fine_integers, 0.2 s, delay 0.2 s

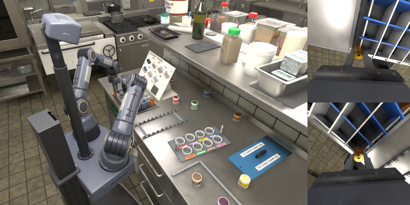R 442 210 77, 0 0 -100, 57 -82 0, 29. L 510 471 78, 0 0 -100, -10 -99 0, 29. Base. Camera -292 -810 1009, 56 58 -59, 71 -70 0
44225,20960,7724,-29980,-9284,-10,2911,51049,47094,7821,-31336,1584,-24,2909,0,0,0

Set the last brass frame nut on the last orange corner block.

44187,20927,7649,-30949,5299,-12,2061,51014,47054,7707,-27182,15637,69,1921,-1,-7,4
